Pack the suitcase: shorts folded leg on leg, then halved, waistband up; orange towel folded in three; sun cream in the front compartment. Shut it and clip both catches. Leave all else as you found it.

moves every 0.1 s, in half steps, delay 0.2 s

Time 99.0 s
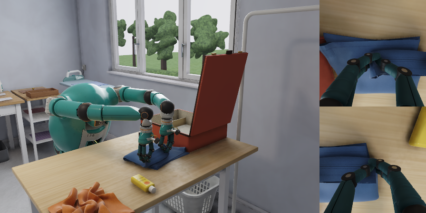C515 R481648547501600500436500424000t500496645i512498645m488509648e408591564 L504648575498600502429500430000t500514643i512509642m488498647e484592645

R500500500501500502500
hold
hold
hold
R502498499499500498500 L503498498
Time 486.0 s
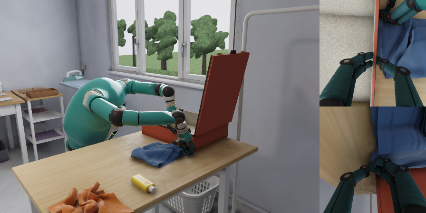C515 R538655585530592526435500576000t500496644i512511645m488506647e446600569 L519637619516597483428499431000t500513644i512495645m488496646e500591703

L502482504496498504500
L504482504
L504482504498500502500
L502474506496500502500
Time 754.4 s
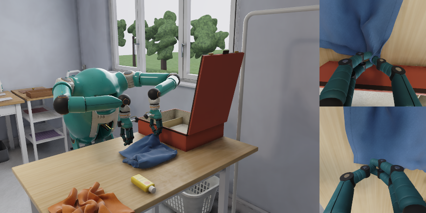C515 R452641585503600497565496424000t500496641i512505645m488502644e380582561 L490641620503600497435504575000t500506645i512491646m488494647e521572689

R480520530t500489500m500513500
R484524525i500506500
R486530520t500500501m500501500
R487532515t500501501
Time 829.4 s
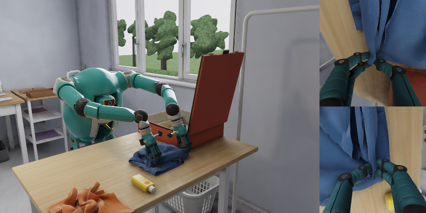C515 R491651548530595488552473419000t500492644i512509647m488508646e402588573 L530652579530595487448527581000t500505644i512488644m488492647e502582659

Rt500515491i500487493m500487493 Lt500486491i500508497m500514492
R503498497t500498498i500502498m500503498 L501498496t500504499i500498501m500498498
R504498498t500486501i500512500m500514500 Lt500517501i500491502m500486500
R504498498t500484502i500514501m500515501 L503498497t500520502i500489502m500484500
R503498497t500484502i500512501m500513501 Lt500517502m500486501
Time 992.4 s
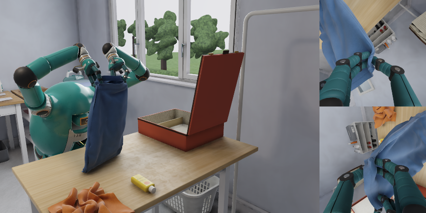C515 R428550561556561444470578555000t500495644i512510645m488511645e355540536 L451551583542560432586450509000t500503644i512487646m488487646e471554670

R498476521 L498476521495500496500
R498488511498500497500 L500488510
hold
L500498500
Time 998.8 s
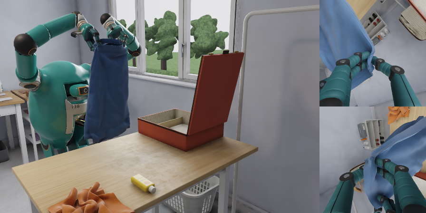C515 R427512566558557442473581552000t500495644i512510645m488511645e351509547 L451513589544557430585448511000t500503644i512487646m488487646e459521683

hold
hold
hold
hold
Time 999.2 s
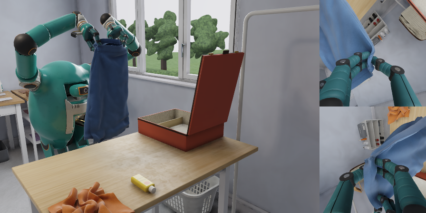C515 R427512566558557442473581552000t500495644i512510645m488511645e351509547 L451513589544557430585448511000t500503644i512487646m488487646e459521683

hold
hold
hold
hold
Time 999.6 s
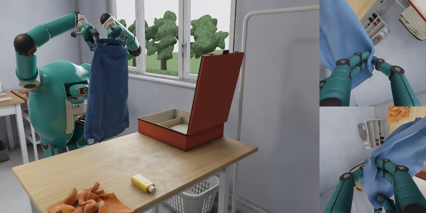C515 R427512566558557442473581552000t500495644i512510645m488511645e351509547 L451513589544557430585448511000t500503644i512487646m488487646e459521683

hold
hold
hold
hold
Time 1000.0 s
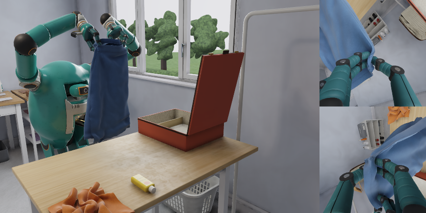C515 R427512566558557442473581552000t500495644i512510645m488511645e351509547 L451513589544557430585448511000t500503644i512487646m488487646e459521683

hold
hold
hold
hold
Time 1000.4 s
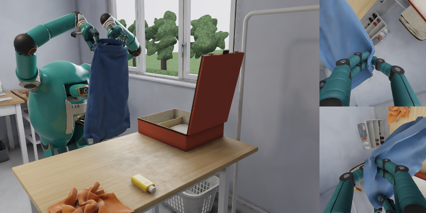C515 R427512566558557442473581552000t500495644i512510645m488511645e351509547 L451513589544557430585448511000t500503644i512487646m488487646e459521683

hold
hold
hold
hold
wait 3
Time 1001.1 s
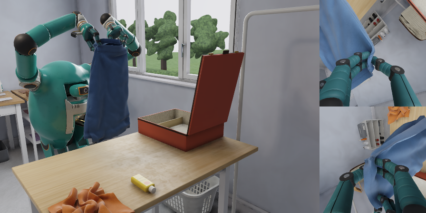C515 R427512566558557442473581552000t500495644i512510645m488511645e351509547 L451513589544557430585448511000t500503644i512487646m488487646e459521683

hold
hold
hold
hold
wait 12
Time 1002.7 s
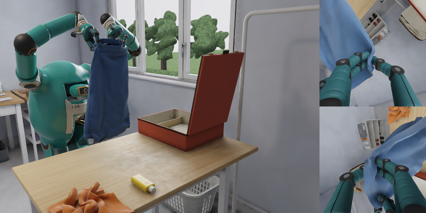C515 R427512566558557442473581552000t500495644i512510645m488511645e351509547 L451513589544557430585448511000t500503644i512487646m488487646e459521683

hold
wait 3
B501502501
B502505502
B503510503
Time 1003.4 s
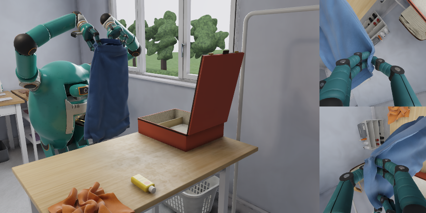C515 R427512566558557442473581552000t500495644i512510645m488511645e352509547 L451513589544557430585448511000t500503644i512487646m488487646e459521683

B504515504
B506519505
B507522506
B508526507
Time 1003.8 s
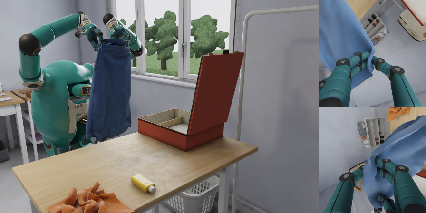C515 R433512571559557443472581552000t500495644i512510645m488511645e358509551 L457513594545557431584448512000t500503644i512487646m488487646e464521688

B509529508
B510531509
B510533510
B511535511
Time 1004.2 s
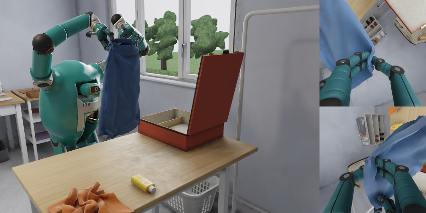C515 R446512581560557444471581551000t500495644i512510645m488511645e371509559 L469513604546557432584448514000t500503644i512487646m488487646e473521699

B511537511
B511538510
B511537510
B511536511
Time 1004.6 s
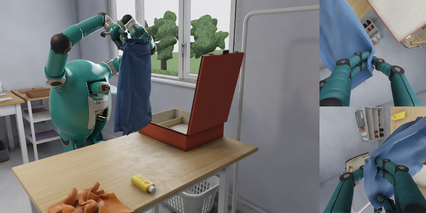C515 R464512596562557446469581550000t500495644i512510645m488511645e387509571 L486513621549557433584448517000t500503644i512487646m488487645e485521713

B511536511
B511534510
B510532509
B509529508
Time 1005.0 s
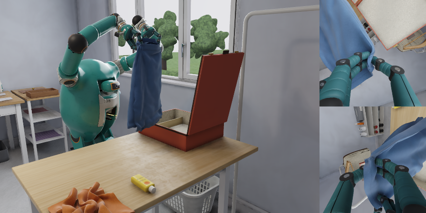C515 R479512610564557448468581549000t500495644i512511645m488511645e403509582 L500513635551557435583448519000t500503644i512487646m488487645e496521728

B508526507
B507523506
B506519506
B505515505
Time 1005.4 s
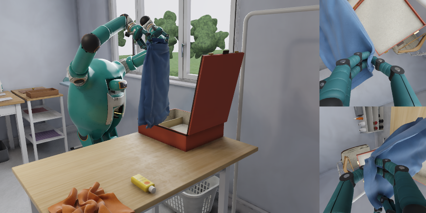C515 R489512620565557449467581549000t500495644i512511645m488511645e415509591 L510513646552557436583448521000t500503644i512487646m488487645e504521739

B503510503
B502506501
hold
hold
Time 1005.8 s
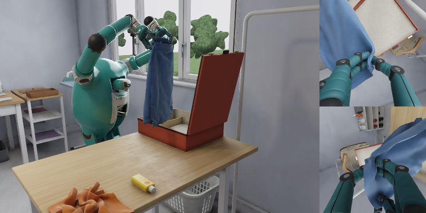C515 R492512624565557450466581548000t500495644i512511645m488511645e419509595 L513513650553557436583448522000t500503644i512487646m488487645e508521743

hold
hold
hold
hold
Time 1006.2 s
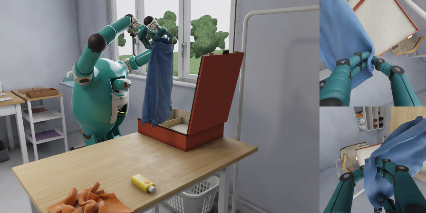C515 R492512623565557450466581548000t500495644i512511645m488511645e419509595 L513513649553557436582448522000t500503644i512487646m488487645e508521743

hold
hold
hold
hold
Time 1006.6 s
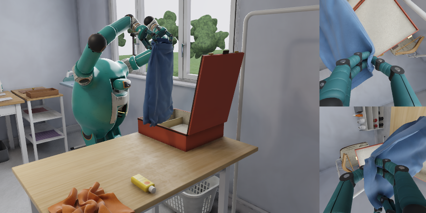C515 R492512623565557450466581548000t500495644i512511645m488511645e419509595 L513513649553557436582448522000t500503644i512487646m488487645e508521743

hold
hold
hold
hold
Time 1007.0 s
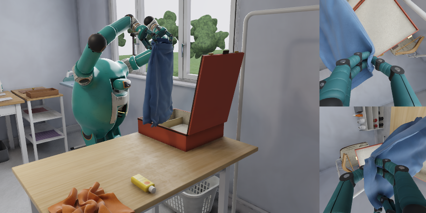C515 R492512623565557450466581548000t500495644i512511645m488511645e419509595 L513513649553557436582448522000t500503644i512487646m488487645e508521743

R513500502e498492505 L513500502
R526500507499502498500e499482514 L527500504501502497500
R541502510500504496500e501474522 L545500508500504496500
R551502511500504496500e507472530 L557498510500504496500
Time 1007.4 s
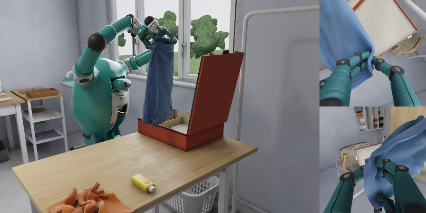C515 R496512624565556449467581548000t500495644i512510645m488511645e419507596 L517513650553556436582447521000t500503644i512487646m488487645e508521744

R556502511500504496500e515478533 L562500510
R557500513500504496500e524488533 L559496509500504496500
R556502511500504496500 L561498508499504494500
R556502511500504496500 L561500508500504496500
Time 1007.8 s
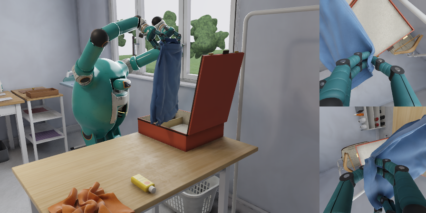C515 R507512626565555447471582550000t500495644i512510645m488511645e423503604 L528512651552555435581445519000t500503644i512487646m488487645e510525748

R557500513499504494500 L559498509500504496500
R556502511499504494500 L559498509499502494500
R556502511502502495500 L559498509499502494500
R556502511502502495500 L559498509502504495500
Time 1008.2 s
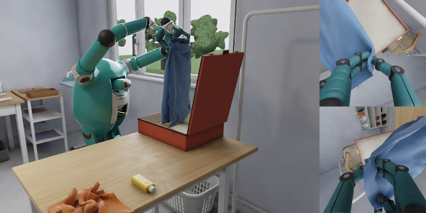C515 R521513629565553445476583551000t500495644i512510645m488511645e431504611 L543512653552553433580442516000t500503644i512487646m488487645e511528751

R557502513499504494500 L559498509500504496500
R557502513499504494500 L559498509500504496500
R557502513500504496500 L559498509500504496500
R556502511500504496500 L558498508500502496500
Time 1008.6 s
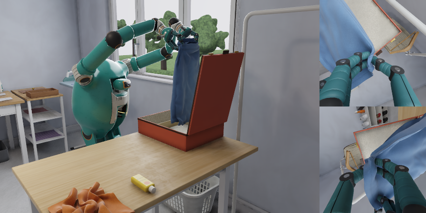C515 R532513631565551444480583552000t500495644i512510645m488511645e439506620 L555512655552552432579440514000t500503644i512487646m488487645e512529751

R550500510499504494500 L554500508500502496500
R543500509 L545500508500502496500
R532500508 L532500506500502496500
R521500505499502498500 L522498502
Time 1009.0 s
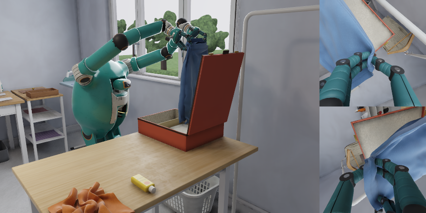C515 R544514633565550442483583553000t500495644i512510645m488511645e446509631 L567512657551551431577437512000t500503644i512487646m488487645e512530749

R510500502 L512498501
R503498501499500498500
hold
hold
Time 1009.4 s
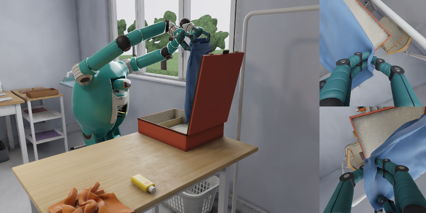C515 R547514634564549441484584552000t500495644i512510645m488511645e447510635 L570512657552550430577437511000t500503644i512487646m488487645e512530748

hold
hold
hold
hold
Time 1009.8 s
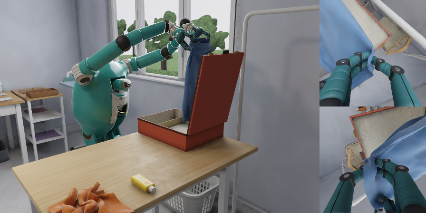C515 R547514634565549441484584552000t500495644i512510645m488511645e447510635 L570512657552550430576437511000t500503644i512487646m488487645e512530748

hold
hold
E503501
E518509
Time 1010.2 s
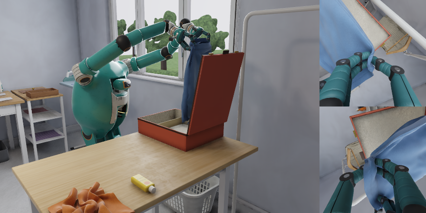C515 R547514634565549441484584552000t500495644i512510645m488511645e447510635 L570512657552550430576437511000t500503644i512487646m488487645e512530748

E541522
E558531
E556530
hold
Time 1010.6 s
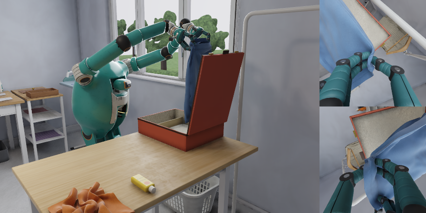C515 R547514634565549441484584552000t500495644i512510645m488511645e447510635 L570512657552550430576437511000t500503644i512487646m488487645e512530748

hold
hold
hold
hold
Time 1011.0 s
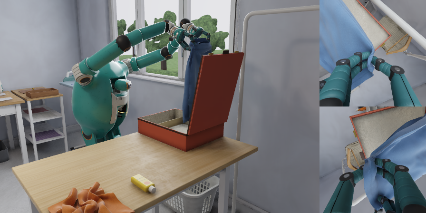C515 R547514634565549441484584552000t500495644i512510645m488511645e447510635 L570512657552550430576437511000t500503644i512487646m488487645e512530748

hold
hold
hold
hold
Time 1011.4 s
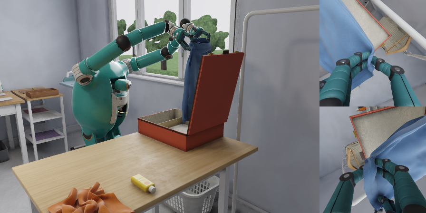C515 R547514634565549441484584552000t500495644i512510645m488511645e447510635 L570512657552550430576437511000t500503644i512487646m488487645e512530748

hold
hold
hold
hold
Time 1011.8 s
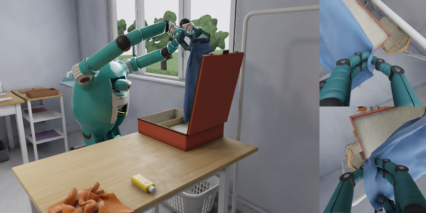C515 R547514634565549441484584552000t500495644i512510645m488511645e447510635 L570512657552550430576437511000t500502644i512487646m488487645e512530748

hold
hold
hold
hold
